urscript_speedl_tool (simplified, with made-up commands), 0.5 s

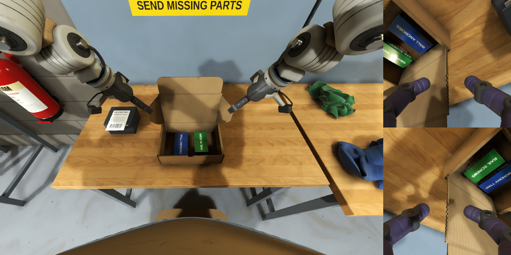R 153 334 344, -28 90 33, -77 0 -63, 40, tips 0 -29 146, 0 28 146. L -161 335 341, 28 90 33, -79 1 62, 41, tips 0 29 146, 0 -28 147. Base. Head 0 53. Camera 559, 0 80 60, 100 0 0

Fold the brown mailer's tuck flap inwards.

right: speedl(in_tool([-0.091, -0.024, -0.065, -0.68, -0.42, -0.78]), a=5)
right: rq_move(173)
right: set_thumb([0.000, 0.000, 0.000])
right: set_index([0.000, 0.000, 0.000])
left: speedl(in_tool([-0.092, 0.024, -0.065, 0.68, -0.42, 0.78]), a=5)
left: rq_move(173)
left: set_thumb([0.000, -0.002, 0.000])
left: set_index([0.000, 0.000, 0.000])
set_base([0.000, 0.000, 0.000])
set_head([0.00, 0.00])
